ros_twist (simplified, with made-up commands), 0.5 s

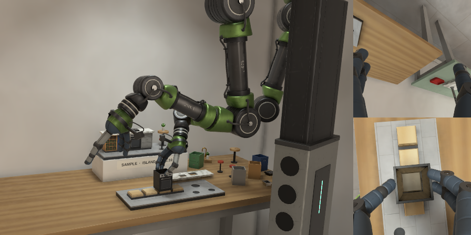R 398 155 114, 22 40 -89, 93 -35 7, 49, tips 0 -33 145, 12 31 146, -12 36 147. L 263 541 273, 40 7 -91, -17 98 0, 126, tips 0 75 145, 12 -74 147, -12 -74 147. Base. Camera -629 1223 580, 66 -73 -17, -73 -68 4

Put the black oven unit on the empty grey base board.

right_twist: {linear: {x: 0.000, y: -0.001, z: -0.017}, angular: {x: 0.00, y: 0.00, z: 0.00}}
right_gripper: {position: 0.035}
right_thumb: {thumb_x: 0.000, thumb_y: 0.000, thumb_z: 0.000}
right_index: {index_x: 0.000, index_y: 0.000, index_z: 0.000}
right_middle: {middle_x: 0.000, middle_y: 0.000, middle_z: 0.000}
left_twist: {linear: {x: 0.001, y: 0.000, z: 0.000}, angular: {x: 0.00, y: 0.00, z: 0.00}}
left_gripper: {position: 0.126}
left_thumb: {thumb_x: 0.000, thumb_y: 0.000, thumb_z: 0.000}
left_index: {index_x: 0.000, index_y: 0.000, index_z: 0.000}
left_middle: {middle_x: 0.000, middle_y: 0.000, middle_z: 0.000}
cmd_vel: {linear: {x: 0.000, y: 0.000}, angular: {z: 0.000}}
